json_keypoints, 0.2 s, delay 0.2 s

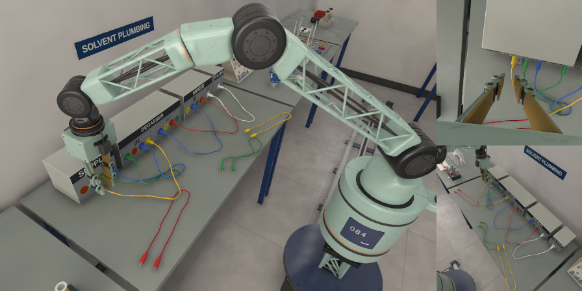R 591 -822 910, 1 -1 -100, -100 -6 -1, 30. Camera 959 -192 1651, -67 -37 -65, -52 85 5
{"arm": {"points": [589.5, -820.3, 1030.4, 615.7, -820.2, 910.7, 565.5, -823.3, 910.2]}}

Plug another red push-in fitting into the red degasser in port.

{"arm": {"points": [616.9, -749.2, 1032.0, 638.8, -737.4, 911.9, 595.0, -762.3, 912.1]}}
